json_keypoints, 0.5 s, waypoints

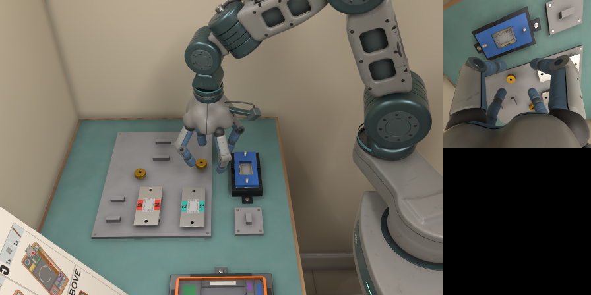R 456 -236 81, -1 0 -100, 90 43 -1, 71, tips 0 -42 158, 48 0 158, 0 48 158, -48 0 158. Base. Camera 429 483 761, 0 -74 -68, -100 0 -1
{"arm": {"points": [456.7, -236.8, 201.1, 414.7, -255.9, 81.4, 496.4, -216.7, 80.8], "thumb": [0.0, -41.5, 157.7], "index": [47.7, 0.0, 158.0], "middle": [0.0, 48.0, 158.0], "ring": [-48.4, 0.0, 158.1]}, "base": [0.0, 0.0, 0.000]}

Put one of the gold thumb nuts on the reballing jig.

{"arm": {"points": [496.1, -235.5, 202.9, 473.8, -252.1, 83.0, 517.1, -218.7, 82.8], "thumb": [0.0, -22.4, 154.3], "index": [24.7, 0.0, 153.5], "middle": [0.0, 25.0, 153.5], "ring": [-25.3, 0.0, 153.6]}, "base": [0.2, 0.0, 0.000]}
